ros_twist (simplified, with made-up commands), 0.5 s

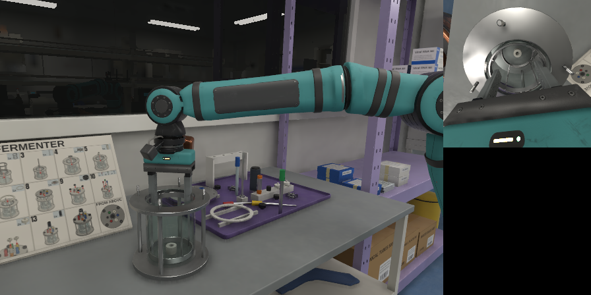R 625 510 954, 0 0 -100, 71 70 -1, 70. Base. Camera 18 842 1212, 77 -61 -19, -62 -78 2

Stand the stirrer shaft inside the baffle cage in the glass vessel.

twist: {linear: {x: 0.047, y: -0.101, z: 0.129}, angular: {x: 0.00, y: 0.00, z: 0.02}}
gripper: {position: 0.066}
cmd_vel: {linear: {x: 0.000, y: 0.000}, angular: {z: 0.000}}
